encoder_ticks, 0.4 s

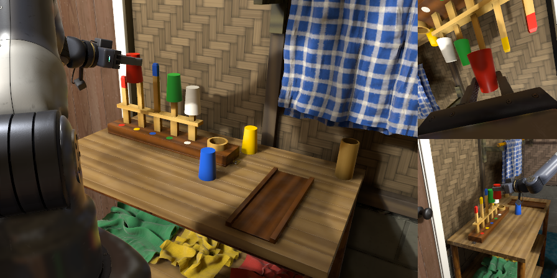R joints -49 48 77 -95 61 -57, 605 330 272, 94 -24 -23, 24 97 -1, 41. Torso joints 503. Base. Camera -135 -358 466, 79 46 -40, 51 -86 2
1493,2596,2928,972,2738,1398,41,503,0,0,2048

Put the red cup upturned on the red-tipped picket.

1468,2707,2687,1040,2734,1251,39,503,0,0,2048
